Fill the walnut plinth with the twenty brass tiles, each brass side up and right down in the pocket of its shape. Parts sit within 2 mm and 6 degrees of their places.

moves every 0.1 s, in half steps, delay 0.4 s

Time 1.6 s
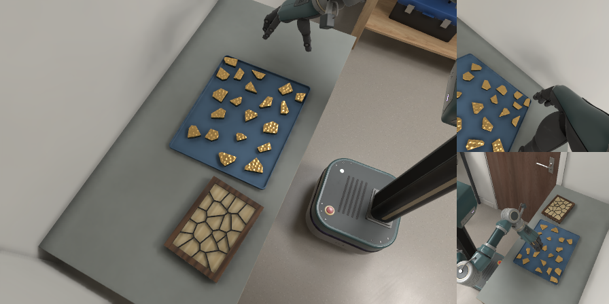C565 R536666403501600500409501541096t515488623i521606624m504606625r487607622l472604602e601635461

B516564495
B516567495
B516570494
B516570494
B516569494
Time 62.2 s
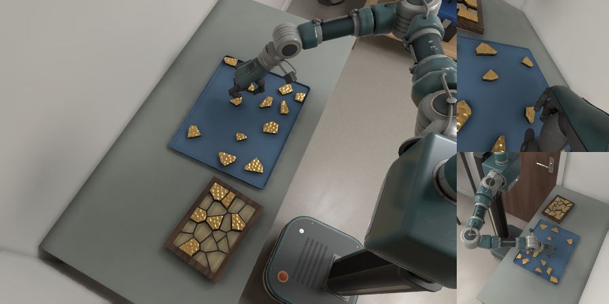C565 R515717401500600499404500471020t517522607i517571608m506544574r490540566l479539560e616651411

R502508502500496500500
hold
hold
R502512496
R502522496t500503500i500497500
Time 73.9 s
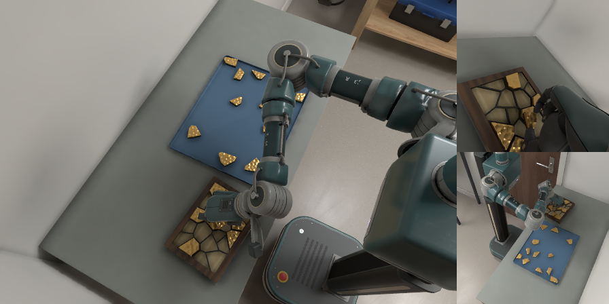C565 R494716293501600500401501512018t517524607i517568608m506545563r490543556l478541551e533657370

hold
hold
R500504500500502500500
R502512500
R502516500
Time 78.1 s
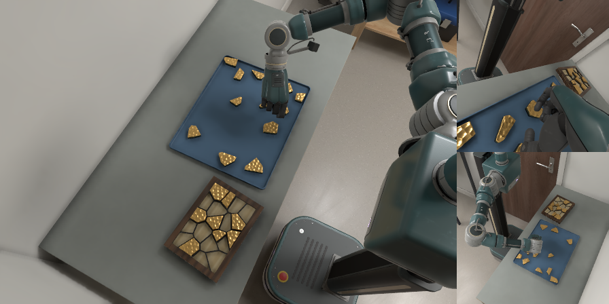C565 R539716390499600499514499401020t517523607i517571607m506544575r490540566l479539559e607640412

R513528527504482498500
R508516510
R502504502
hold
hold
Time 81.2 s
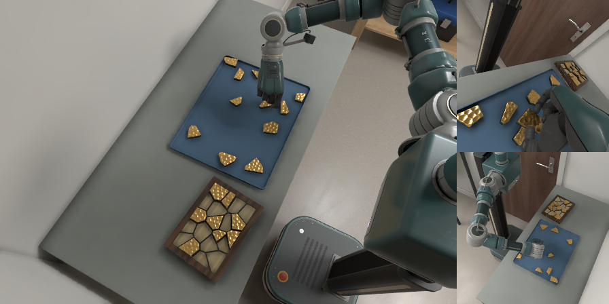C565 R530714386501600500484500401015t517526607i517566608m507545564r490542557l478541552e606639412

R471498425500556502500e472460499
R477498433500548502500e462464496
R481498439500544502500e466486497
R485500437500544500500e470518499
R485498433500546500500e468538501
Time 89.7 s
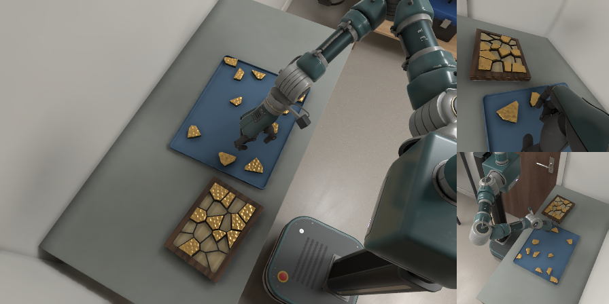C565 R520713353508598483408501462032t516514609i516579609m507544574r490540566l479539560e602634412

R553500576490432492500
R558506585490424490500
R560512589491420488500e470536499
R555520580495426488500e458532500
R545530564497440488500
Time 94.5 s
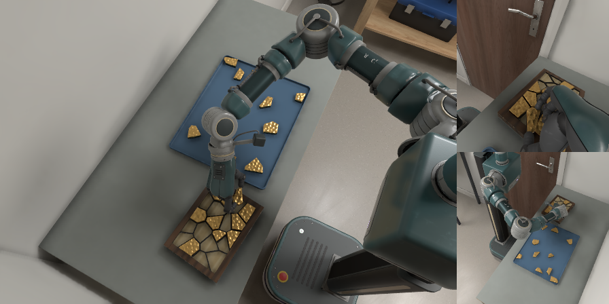C565 R503714308536592487466500406028t516518607i516576607m507545563r490543556l478542551e547648389

hold
R500500498500500502500
R500500498
hold
R500506498
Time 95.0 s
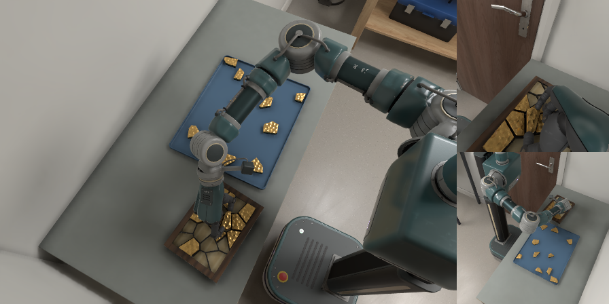C565 R498716297536592486462500407028t516518607i516576607m507545563r490543556l478542551e542649383

R500512498500498500500
R502516498
R502514498
R502510498
R500506498
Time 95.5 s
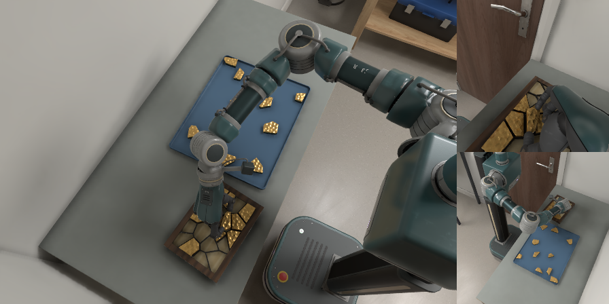C565 R498717297535593486463500407028t516518607i516576607m507545563r490543556l478542551e542650383

hold
hold
R500498498t499507498i501492498
R500496498t500502499i501497499
R500488498t500499500i500501500
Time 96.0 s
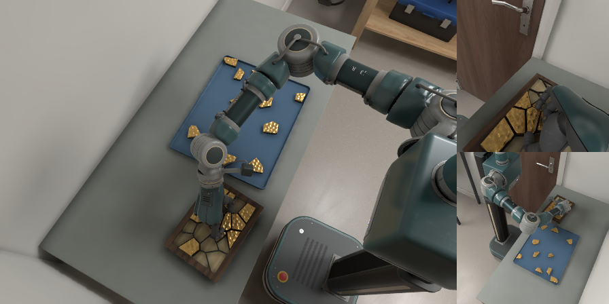C565 R498720297535592486463500407028t516518607i516576607m507545563r490543556l478542551e542652383

R502482498t500498500
R508478506502498502500t499498501i499502500
R515478521502498506500t499497501i499503501m500499504r500500503l501498503
R524484541504496510500t500498501m500499506r500499503l500499503e534478538
R533494562505492516500t500500499i500500499m500500506r500498507l500499503e548478548
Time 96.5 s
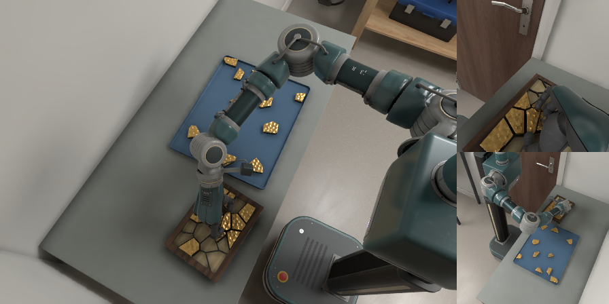C565 R498718298535593486463500407029t516517607i516576607m507545563r490543556l478542551e542651383

R546500582507488520500i500499499m500500506r500499504l501497504e569482561
R558502601509488524500m500500505l501498504e589484568
R561502611509488526500m500499504r500500502e609488571
R561508607509486526500l501500502e611492561
R554514592507488524500r500500502
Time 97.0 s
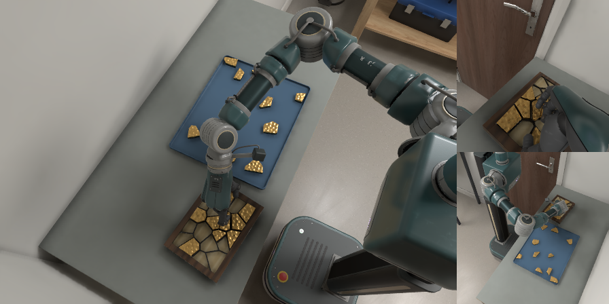C565 R504715310525596491469499405031t516515607i516578607m507544570r490541562l478540555e552646393

R543518574505490518500r500500502l500500502
R528526549503492512500
R517532531504494508500
R507524514r500499501
hold
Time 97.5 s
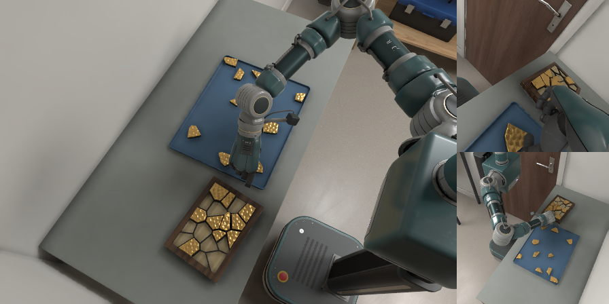C565 R517718336504600498478499402030t516516607i516578607m507543574r490541564l479538559e578645408

hold
hold
R502512496
R502524496t500502499i500497500
R502522496t501505499i501495500
R500510498
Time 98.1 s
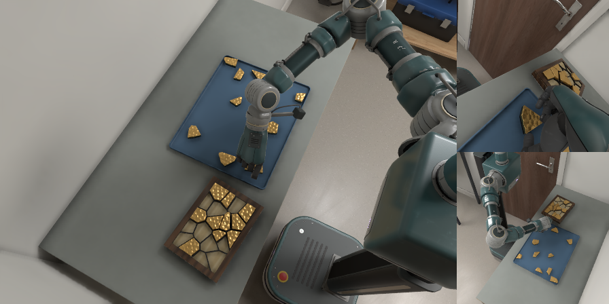C565 R519722341500600499481499402030t516516607i516578607m507543574r490540566l478539560e583647409

Rt501505500i501495500
Rt500501500i500498500
Rt500503499i500496499m500500499r500501498l501501499
Rt500505499i500495499m500500497l501501498
Ri501494498r500500497l501500497
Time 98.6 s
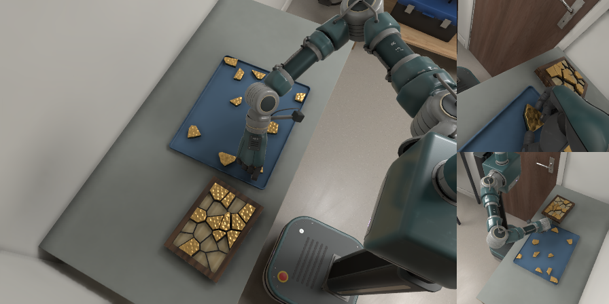C565 R519726340500600499481499402024t516519607i517574608m507543574r490540566l478539560e582649409

Rt500506499i501493498m500500497r500500497l500500497
Rt500507499m500500497r500500497
R500498498t500507498i501492497l500501498
R500494498t500508498i501491497m500501498r500501498
R500486496
R502478496t501510497i502490497m500501498r500501498l500500499e504488502
R502474496e502482502
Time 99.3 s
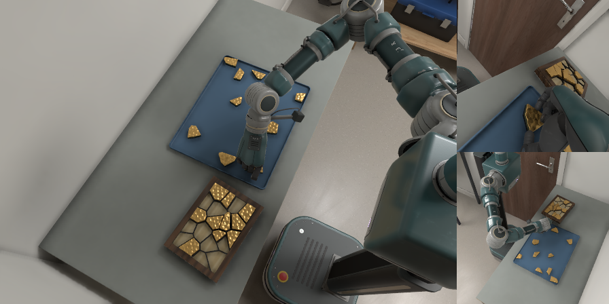C565 R519726340500600499481500402024t516519607i516574608m507543570r490540562l479539556e582649409

R502472498
R500472498t500512497i501488496m500500499r500501499l500501499
R500472496
R497470486500496500500t501513496i502487495m500500498r500501499l500501499
R491468474500490500500
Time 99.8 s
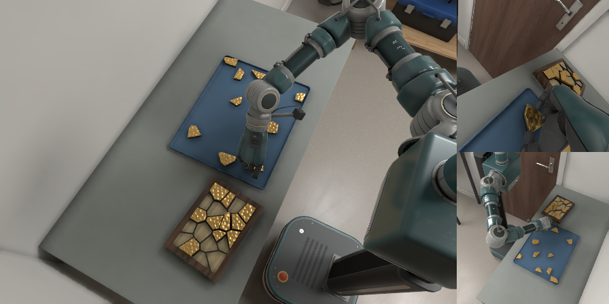C565 R519722340500600499481500402025t517520607i517574608m507544567r490542559l478540554e583646409

R480478455500478500500t501514495i503486494r500500498l501500499
R471490437500468500500
R462498412500456500500t500515495i502484494m500500499l500500499e394510455
R455500394500448500500e373508434
R451500382500444500500
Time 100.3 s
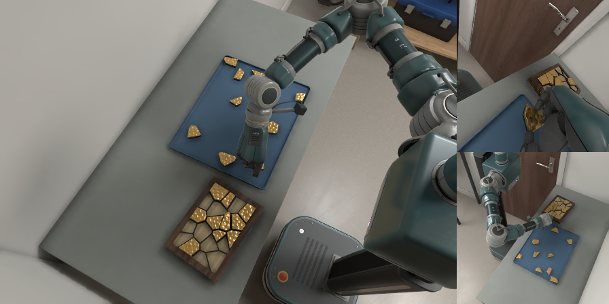C565 R518715337500600499485499401025t517520607i517574608m507544564r490543558l478541553e578644408

R449500380500442500500
R449498380500440500500e381524385
R447498380500440502500e390518369
R449500382500442502500e402514358
R451502386500444502500e420522352
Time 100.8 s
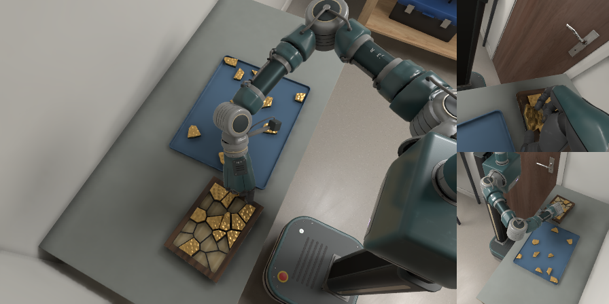C565 R507714313501600499527499404024t517520607i517574608m507544563r490542557l478541552e548647390

R460506402500452502500e444540363
R469506421500462500500e467546382
R478508449500474500500e482532413
R487510467500482502500
R495506486
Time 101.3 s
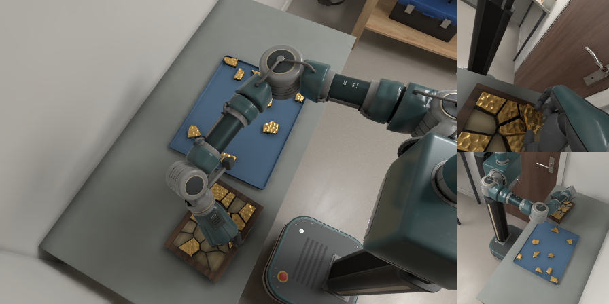C565 R494715284501600499571499430024t517520607i517574608m507544563r490542557l478541552e525654355

hold
hold
hold
hold
hold
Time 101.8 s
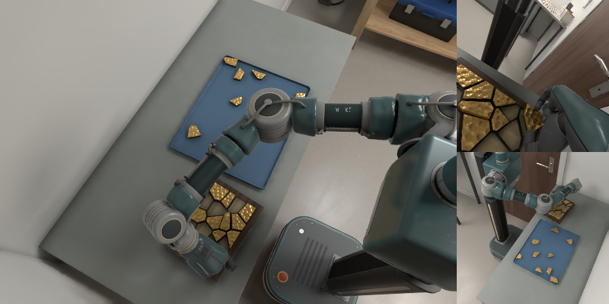C565 R489717274500600499583499444024t517520607i517574608m507544563r490542557l478541552e523658342

R504500502
hold
hold
hold
R500502496
R500508496500498500500
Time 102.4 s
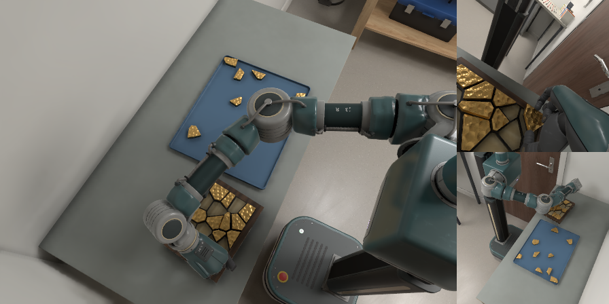C565 R490717275500600499582500443024t517520607i517574608m507544563r490542557l478541552e523658342

R500512496
R502514498
R502512500
R502510500
R502506500
R502504500
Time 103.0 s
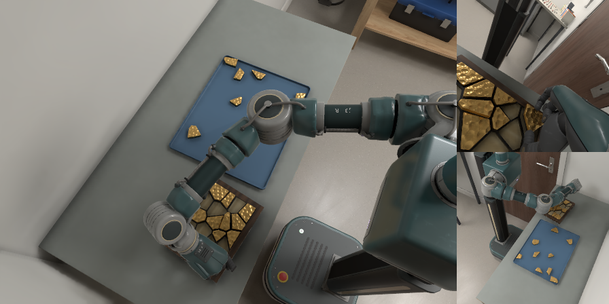C565 R489719274500600499583500444024t517520607i517574608m507544563r490542557l478541552e523659341

R502502500e502510498
hold
hold
hold
R502496500t500512496i502488495r500501499l500500499
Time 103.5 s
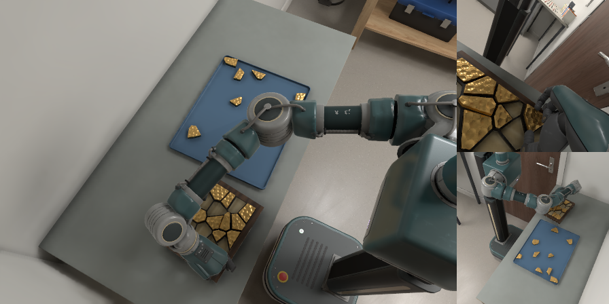C565 R489721274500600499583500444024t517520607i517574608m507544563r490542557l478541552e523661340

R502494500t500504499i501496499r500500499l500500499
R502486500t500499500i500501500r500499500l500500501
R502480500t500498500r500500501l500500501
R506474506500498500500t499498500i499503500
R511474517502496500500t499496500i499504500m500499505r500498503l501499503
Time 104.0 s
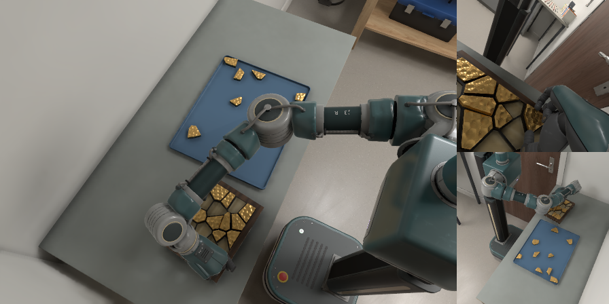C565 R489721274500600499583500444024t516520607i517574608m507544563r490543556l478541551e523661341

R517482531500492500500t500498500m500499507r500498506
R524492543500488500500m500499507l501498505
R531500561500484500500m500500505r500499503
R537502572500480500500m500500504r500500502l501499504e517496561
R535502568500480498500r500500502l500500502e518494555
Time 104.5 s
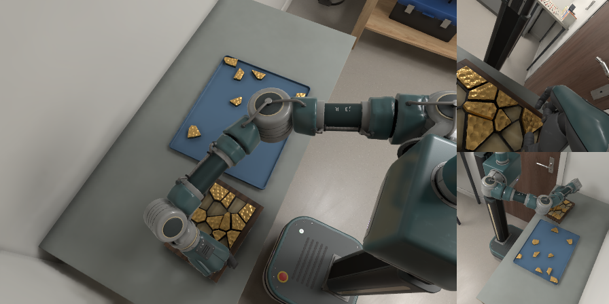C565 R491715277500600500585500447029t516516607i516578608m507543568r490540560l478540554e523659345

R530502555500484498500r500500502l500500502e514498541
R520504537502490498500i500499500r500500502e511500526
R513506523502494500500
R506504508
R504502502500498500500
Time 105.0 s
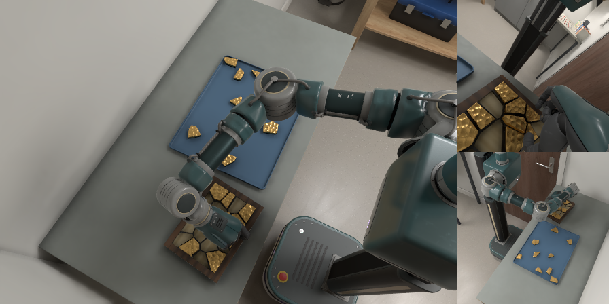C565 R499716293500600499592499460029t516516607i516578608m507543574r490540564l478539559e528658358

hold
hold
hold
hold
R500498496
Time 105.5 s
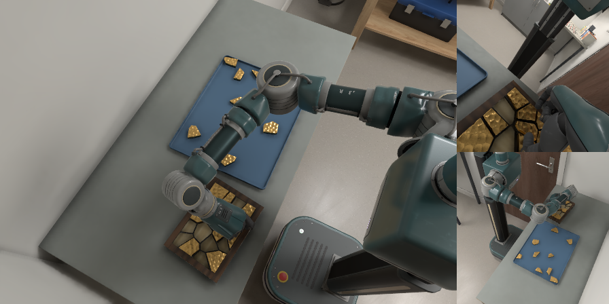C565 R500717297500600500593500463029t516516607i516577608m507543574r490540566l478539560e529658361

hold
R500500496
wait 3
R500506498
R500514496
R500518496
R502514498
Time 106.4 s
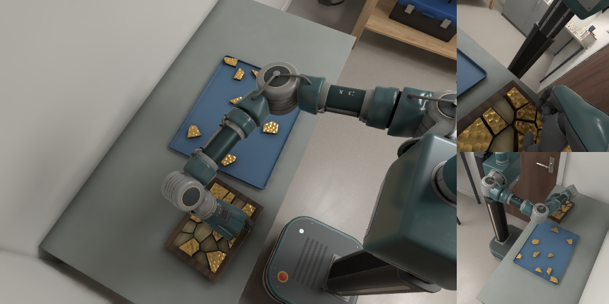C565 R500717296500600500593500463029t516516607i516577608m507543574r490540566l478539560e529658360

R504508498
R506502498
R508500496i500501500
R508500496
R508500496
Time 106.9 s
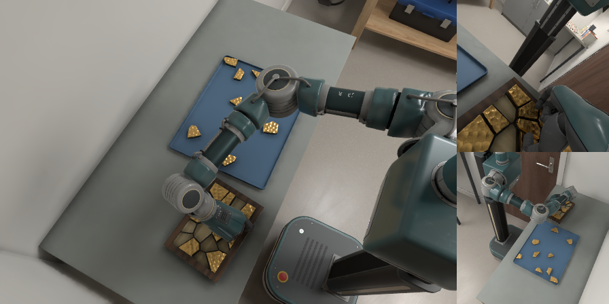C565 R500720296500600500593499463029t516516607i516577608m507543574r490540566l478539560e529660360

R508500496
R506494496
R502490498
R500482498
R502476498
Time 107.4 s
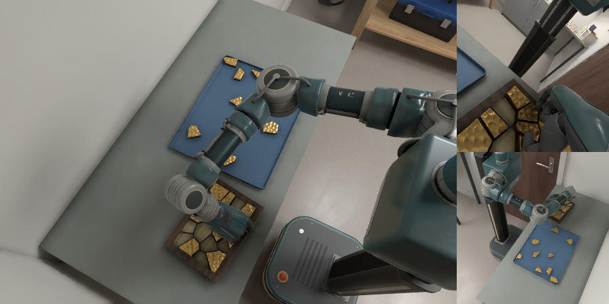C565 R502720295500600500593500463029t516516607i516577608m507543574r490540566l478539560e529660360

R502476498
R502482500
hold
R500496498
hold
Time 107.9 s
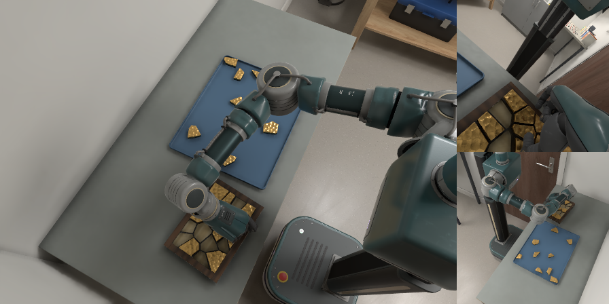C565 R502716295500600500593500463029t516516607i516578608m507543574r490540566l478539560e529659361

hold
R508494508t500504500i500497500
R515488523t501506500i501495500e511490526
R526490545500502500500i501495500e522486549
R537496564i500496500
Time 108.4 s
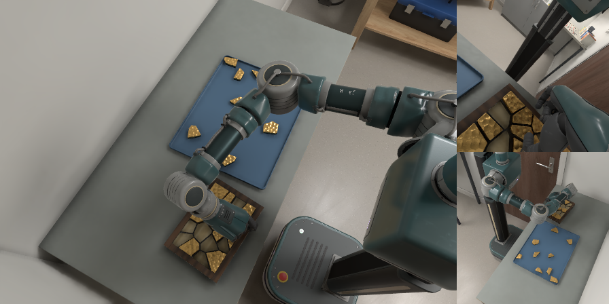C565 R502714295500600500593500463029t516516607i516578608m507543574r490540566l478539560e529658361

R548500588500504500500i500497500
R558498605i500499500
R565500617500504500500t500500499i501496499m500500499l500500499e584492600
R567500619i500499500m499500500l501500500e592486594
R567500621500504498500t500501500e598484586
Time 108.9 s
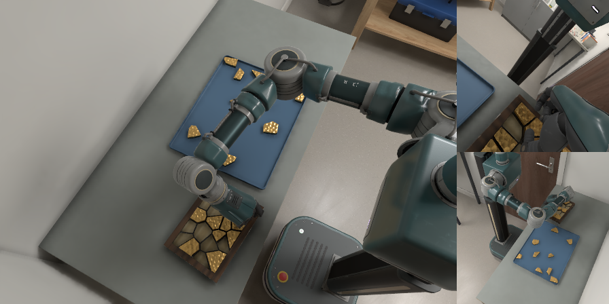C565 R509713308500600500592500462020t517522607i517571608m507543574r490540566l478539560e536656375

R567500619502504498500i500502500e605488577
R567500619502504498500i500501500e607486567
R567498619e610486557
R567500621500502500500e614480549
R567500621500504500500
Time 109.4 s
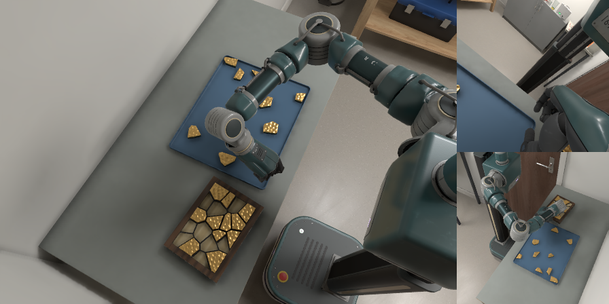C565 R525713339500600499591500458019t517523607i517570608m506543574r490540566l479539560e560654398

R567500619502504498500
R565500619502504498500
R563506617
R561512613502502500500
R554520596502502500500
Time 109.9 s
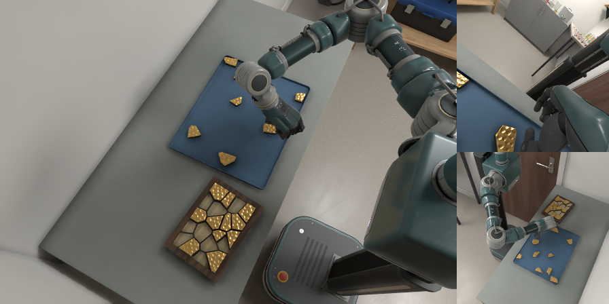C565 R542713370500600499590500456018t517524607i517570608m506543574r490540566l479539560e589649410

R543526576e544494500
R530534551502502498500e522500499
R519534533e512504499
R509526514e500502500
R502514502e500502500
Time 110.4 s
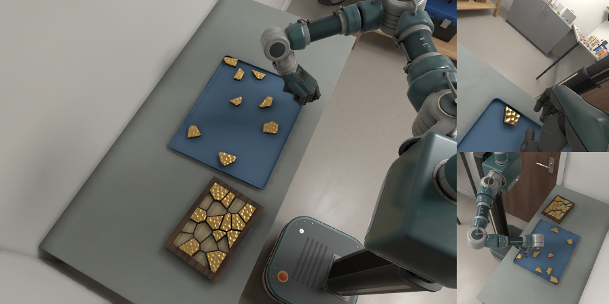C565 R556717397500600499589500454018t517524607i517570608m506543574r490540566l479539560e608647412

hold
hold
hold
hold
hold
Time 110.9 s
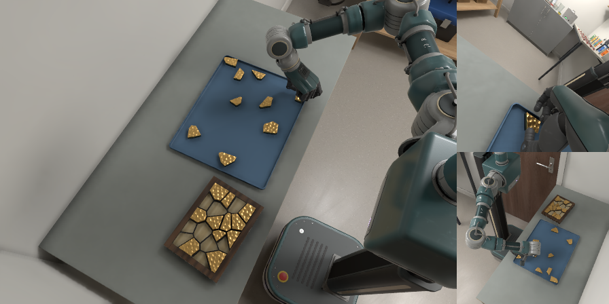C565 R558723402500600500588500453018t517524607i517570608m506543574r490540566l479539560e609648412

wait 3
R500512496
R500524496t500503500i500497500
R500522496t500505500i500495500
R500510498
Ri500495501
Rt500500499i500496501
Ri500498499
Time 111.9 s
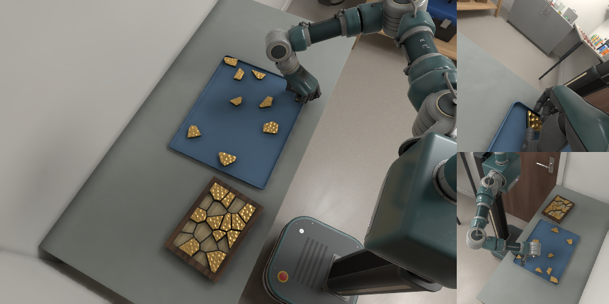C565 R558726402501600500588499453015t517526607i517568607m506543574r490540566l479539560e608649412

Rt500504498i501496498m501500498r500500497l500500498
Rt500507497i501494497m501500497l500500497
Rm500500497r500500497
Rt501508497i502492497m500500497r500500497l501500497
R502498498m500500497r500500497
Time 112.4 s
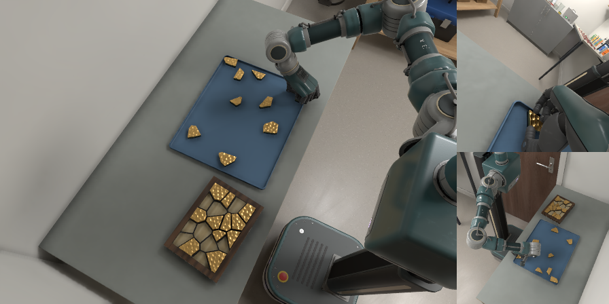C565 R558726402501600500588499453013t517527606i517566607m506543573r490540565l479539559e608649412

R502494498m500500497r500500497l501501498
R502488498m500500497r500500497l500500498
R500480494500502502500
R493470488500508502500i500492497m500500497r499501498l500500498
R485466477500516500500
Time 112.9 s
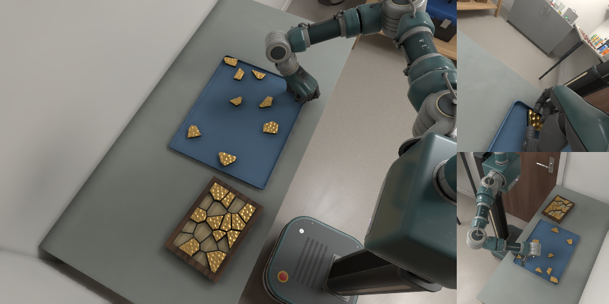C565 R558726402500600500588499453012t518527606i518566607m506543568r491540560l480539555e608649412

R472464461500530500500
R458466444500546500500m500501498r500501499l500501499
R441468425500562500500t499506497i501493497
R430476411500574500500t499507497i501492497m500501499r500501499l500501499e476498501
R422486401500582500500r500501499l500501499e480498501
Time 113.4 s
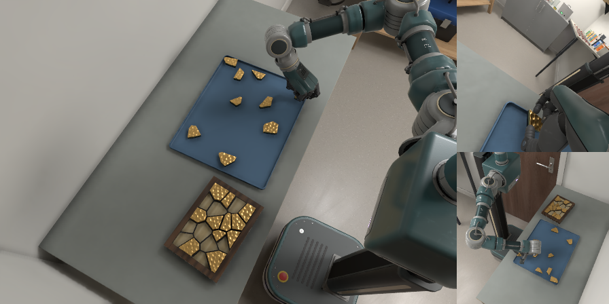C565 R555719398500600500583500444012t518527607i517566607m506543564r490541558l479540552e609648412

R420494396500588500500t500508497i502491497m500501500e482506499
R419498394498588502500r500502499l500501500e486506499
R419500394498588502500
R419500394500588502500
R420500396500588502500
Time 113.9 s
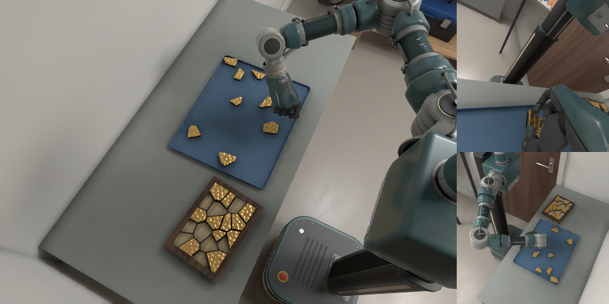C565 R538714376501600500532500405013t517528607i517565608m506545563r490542556l478541551e603648412

R428500405500580504500
R436500415500572504500
R439498421500566502500e442496491
R441498421500564502500e433508485
R441500421502564502500
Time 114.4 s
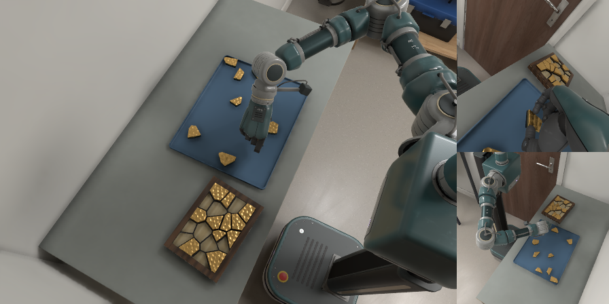C565 R520714353502600500465500406013t517527607i518565608m506545563r490543556l478542551e597650411

R439500419502566502500
R434500415502570502500
R428500409502576502500
R420498402502584504500
R418498396502588504500
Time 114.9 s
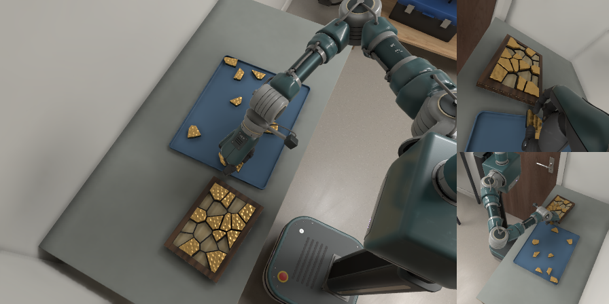C565 R503714331502600499417501445013t517527607i518565608m506545563r490543556l478542551e576653406

R420500396502588502500e368542358
R426504403502582502500e386530351
R435504419502568502500e416520364
R451506436502554502500
R468508459502538502500i501492496
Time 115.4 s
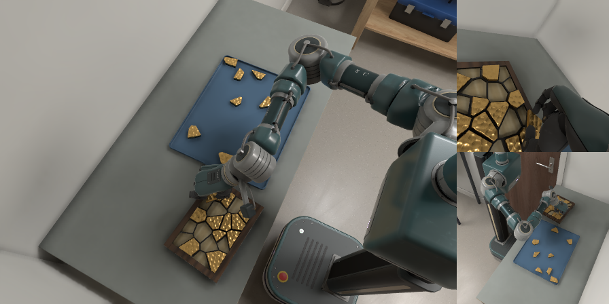C565 R484715307502600499401502512013t517527607i518565608m506545563r490543556l478542551e544667380

R483508473502524500500t501505498i500494497
R492506490t501503499i500496498
Rm500500501r500499501
R502500500500500502500l501499501
Ri501496498
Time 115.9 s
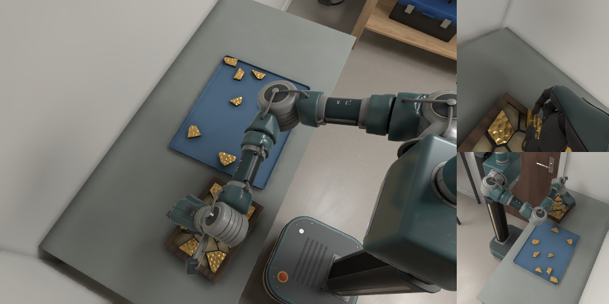C565 R472716293501600500415501553013t517527607i518565608m506545563r490543556l478542551e530671354

hold
hold
hold
hold
R502500500
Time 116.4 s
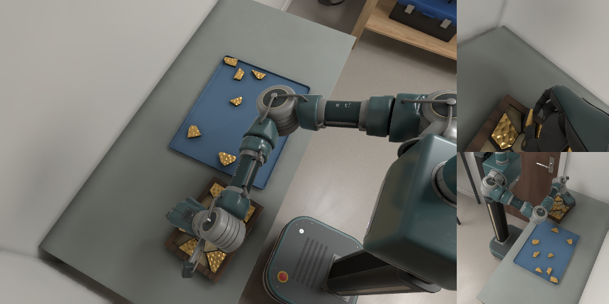C565 R472717292500600500416501554013t518527607i518565608m506545564r490542557l479541552e530671353

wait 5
R502498500
R502496502
R506496506
R508498508
R510498510
